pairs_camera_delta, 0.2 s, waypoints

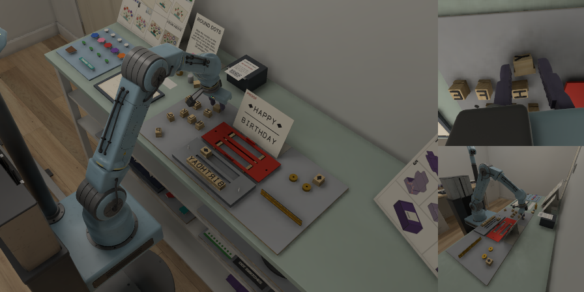R -18 -160 1560, 13 54 83, 79 45 -41, 34. Camera 1087, 0 -67 -74

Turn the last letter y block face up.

position x=-1 y=-12 z=-15 rotation rx=-0.7 ry=-0.5 rz=+0.5
